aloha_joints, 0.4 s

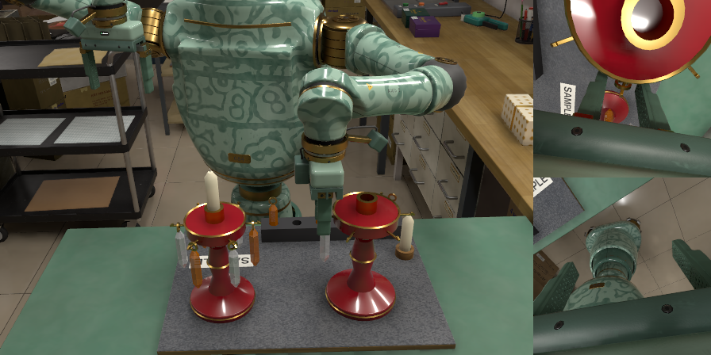R joints 136 40 -97 115 -95 116 -144, 383 -151 322, 0 0 -100, 0 -100 0, 110. L joints 97 46 -78 86 131 -125 10, 549 289 180, 0 0 -100, 96 28 0, 33. Torso joints 301. Base. Camera 1252 421 670, -83 -26 -50, -29 96 -3
[1.685, 0.808, -1.360, 1.505, 2.292, -2.173, 0.168, 0.30, 2.372, 0.696, -1.687, 2.000, -1.664, 2.017, -2.516, 1.00, 0.301, 0.000, 0.000, 0.000]

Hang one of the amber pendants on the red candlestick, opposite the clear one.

[1.861, 0.873, -1.445, 1.696, 2.485, -2.231, 0.431, 0.30, 2.372, 0.695, -1.687, 2.000, -1.664, 2.017, -2.516, 1.00, 0.301, 0.000, 0.000, 0.000]
